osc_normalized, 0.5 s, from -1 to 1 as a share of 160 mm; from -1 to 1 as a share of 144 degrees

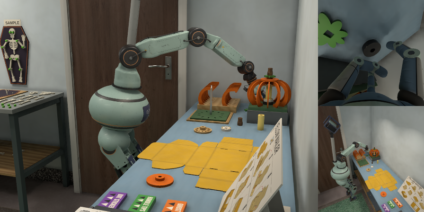R 718 230 818, 46 7 -88, 87 15 47, 67, tips 0 28 102, 42 25 147, -42 25 147. Base. Camera 447 -1857 1307, -16 96 -24, 99 17 -1

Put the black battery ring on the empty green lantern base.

[-0.009, -0.006, -0.186, 0.005, 0.000, 0.000, 0.05, 0.000, 0.000, 0.000, 0.000, 0.000, 0.000, 0.000, 0.000, 0.000, 0.000, 0.000, 0.000]
